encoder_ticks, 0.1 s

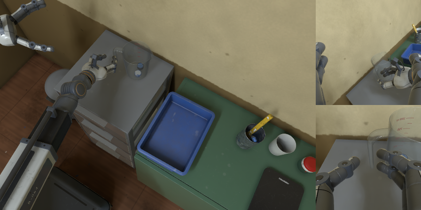R joints -17 78 101 -31 -16 124, 757 6 117, 89 12 -44, 13 -99 0, 25, tips 0 -22 146, 12 20 147, -12 20 147. L joints 17 96 7 82 -61 -11, 635 126 356, 72 -69 -7, -66 -67 -33, 126, tips 0 75 145, 12 -74 147, -12 -74 147. Torso joints 703. Camera 334 -431 1006, 37 16 -92, 52 -86 5
1857,2936,101,1695,1862,3457,25,0,-22,146,12,20,147,-12,20,147,2239,3137,7,2983,1356,1926,126,0,75,145,12,-74,147,-12,-74,147,703

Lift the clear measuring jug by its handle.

1861,2928,127,1684,1870,3466,24,0,-21,145,12,21,146,-12,21,146,2239,3137,7,2983,1356,1926,126,0,75,145,12,-74,147,-12,-74,147,703
